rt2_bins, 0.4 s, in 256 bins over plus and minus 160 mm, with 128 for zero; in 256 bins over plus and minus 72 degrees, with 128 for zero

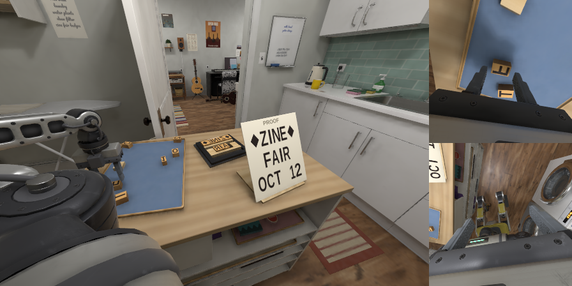R 300 -163 430, 0 0 -100, 0 -100 0, 110. L 103 564 53, -3 -6 -100, 91 -41 0, 52. Base. Head 45 32. Camera 104 63 414, 60 60 -52, 71 -71 0

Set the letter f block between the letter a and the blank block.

0 128 128 128 128 128 128 0 128 128 115 128 128 128 135 128 128 128 128 128
